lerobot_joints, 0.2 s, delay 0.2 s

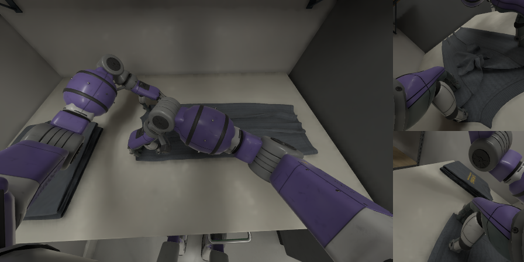R joints 76 -1 -74 92 60 -69 -21, 331 219 820, 0 0 -100, -21 98 0, 53, tips 15 12 125, 21 81 126, 4 81 125, -13 82 122. L joints 66 37 -22 71 78 -88 -70, 542 260 820, 0 0 -100, -20 98 0, 54, tips 15 -12 124, 21 -81 125, 4 -81 125, -13 -82 122. Torso joints 409. Base. Head 9 57. Camera 163 10 1275, 53 8 -84, 15 -99 0
{"right_j1.pos": 75.5, "right_j2.pos": -1.1, "right_j3.pos": -74.4, "right_j4.pos": 92.1, "right_j5.pos": 59.6, "right_j6.pos": -68.9, "right_j7.pos": -21.0, "right_grip.pos": 56, "right_thumb_x.pos": 14.8, "right_thumb_y.pos": 12.4, "right_thumb_z.pos": 124.6, "right_index_x.pos": 21.1, "right_index_y.pos": 80.7, "right_index_z.pos": 125.5, "right_middle_x.pos": 3.8, "right_middle_y.pos": 80.8, "right_middle_z.pos": 125.5, "right_ring_x.pos": -12.7, "right_ring_y.pos": 81.7, "right_ring_z.pos": 121.9, "left_j1.pos": 66.0, "left_j2.pos": 37.2, "left_j3.pos": -22.2, "left_j4.pos": 71.3, "left_j5.pos": 78.4, "left_j6.pos": -88.1, "left_j7.pos": -70.5, "left_grip.pos": 56, "left_thumb_x.pos": 14.7, "left_thumb_y.pos": -12.5, "left_thumb_z.pos": 124.4, "left_index_x.pos": 21.0, "left_index_y.pos": -81.1, "left_index_z.pos": 125.5, "left_middle_x.pos": 3.6, "left_middle_y.pos": -81.3, "left_middle_z.pos": 125.4, "left_ring_x.pos": -12.7, "left_ring_y.pos": -81.5, "left_ring_z.pos": 121.6, "t1.pos": 409.0, "forward.pos": 0.0, "left.pos": 0.0, "turn_left.pos": 0.0, "pan.pos": 8.6, "tilt.pos": 57.3}

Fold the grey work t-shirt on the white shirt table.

{"right_j1.pos": 75.3, "right_j2.pos": -1.0, "right_j3.pos": -75.0, "right_j4.pos": 91.3, "right_j5.pos": 59.7, "right_j6.pos": -67.9, "right_j7.pos": -21.6, "right_grip.pos": 56, "right_thumb_x.pos": 14.9, "right_thumb_y.pos": 12.4, "right_thumb_z.pos": 124.6, "right_index_x.pos": 21.1, "right_index_y.pos": 80.9, "right_index_z.pos": 125.5, "right_middle_x.pos": 3.8, "right_middle_y.pos": 81.0, "right_middle_z.pos": 125.5, "right_ring_x.pos": -12.6, "right_ring_y.pos": 81.6, "right_ring_z.pos": 121.9, "left_j1.pos": 65.8, "left_j2.pos": 36.9, "left_j3.pos": -22.3, "left_j4.pos": 70.3, "left_j5.pos": 78.1, "left_j6.pos": -87.5, "left_j7.pos": -71.3, "left_grip.pos": 57, "left_thumb_x.pos": 14.8, "left_thumb_y.pos": -12.4, "left_thumb_z.pos": 124.4, "left_index_x.pos": 20.9, "left_index_y.pos": -80.8, "left_index_z.pos": 125.5, "left_middle_x.pos": 4.7, "left_middle_y.pos": -81.1, "left_middle_z.pos": 125.1, "left_ring_x.pos": -12.7, "left_ring_y.pos": -81.7, "left_ring_z.pos": 121.6, "t1.pos": 408.9, "forward.pos": 0.1, "left.pos": -0.2, "turn_left.pos": 0.0, "pan.pos": 8.6, "tilt.pos": 57.3}
